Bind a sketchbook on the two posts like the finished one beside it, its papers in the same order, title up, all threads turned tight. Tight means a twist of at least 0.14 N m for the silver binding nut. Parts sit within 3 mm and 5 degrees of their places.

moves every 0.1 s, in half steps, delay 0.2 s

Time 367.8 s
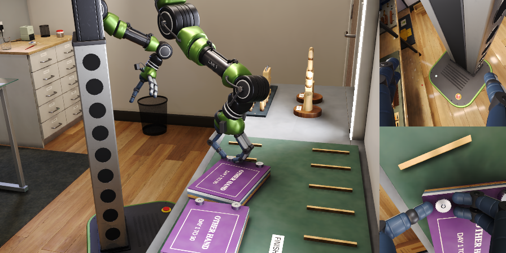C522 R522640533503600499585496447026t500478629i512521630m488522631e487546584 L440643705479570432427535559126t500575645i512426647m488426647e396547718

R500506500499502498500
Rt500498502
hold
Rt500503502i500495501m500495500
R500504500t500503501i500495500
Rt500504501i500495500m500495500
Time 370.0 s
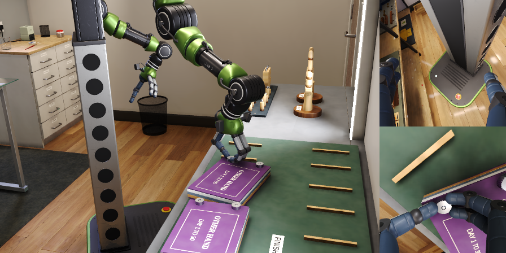C522 R523640533504600496563494423012t500485627i512512630m488516631e486546584 L440643705479570432427535559126t500575645i512426647m488426647e396547718

Rt500508497i500495497m500489494
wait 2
R497500499t500505498i500497498m500493496
R500498500502502499500t500501500i500499500m500499500
R500494500t500499500i500501500m500501500
R499490498504502501500t500497500i500503500m500503500
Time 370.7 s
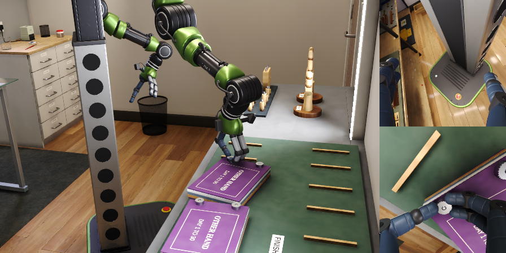C522 R523640533503600496551495414011t500486626i512511630m488516631e485546583 L440643705479570432427535559126t500575645i512426647m488426647e396547718

R499484498506502505500t500496500i500504500m500504500
R501478497506502505500t500493500i500510500m500507500
R508466491500502500500t500485504i500518501m500513500
R514454483490502495500t500486504i500517502m500513501
R516442478479504486500
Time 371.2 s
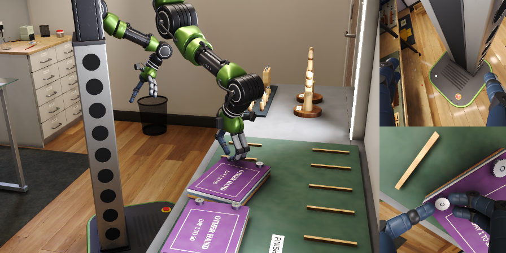C522 R523637532501600499551499414023t500479627i512518630m488522631e486545582 L440643705479570432427535559126t500575645i512426647m488426647e396547718

R515434481473504479500t500495501
R509424489469504474500
R505422496468504477500
R501442502476502482500
hold
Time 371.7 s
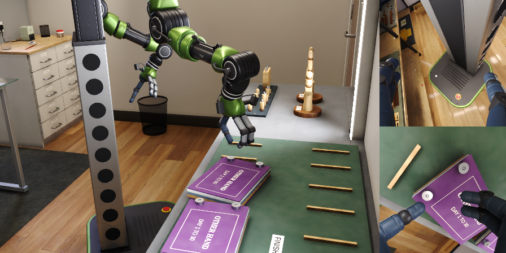C522 R527624528514597482547478415049t500467631i512533632m488533632e480550591 L440643705479570432427535559126t500575645i512426647m488426647e396547718

hold
R500498500
hold
hold
hold
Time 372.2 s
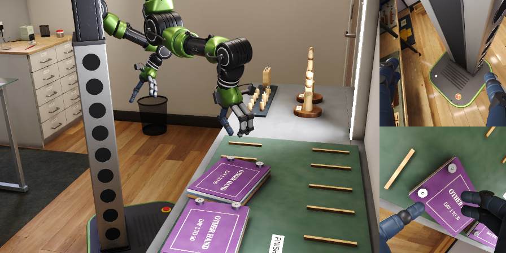C522 R527618528519595474545469416049t500466631i512533632m488533632e475553598 L440643705479570432427535559126t500575645i512426647m488426647e396547718

hold
hold
hold
hold
hold
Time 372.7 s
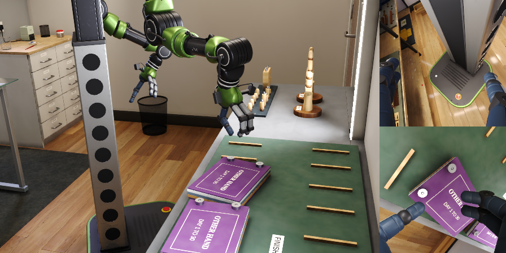C522 R527618528519595474545469416049t500466631i512533632m488533632e475553598 L440643705479570432427535559126t500575645i512426647m488426647e396547718

hold
hold
hold
hold
hold
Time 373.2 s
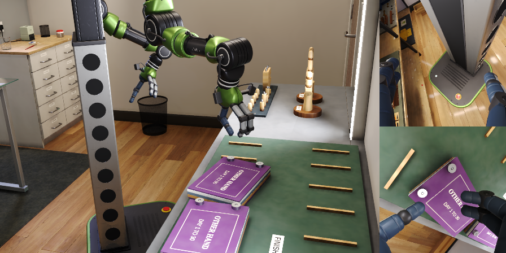C522 R527618528519595475545469416049t500466631i512533632m488533632e475553598 L440643705479570432427535559126t500575645i512426647m488426647e396547718

done
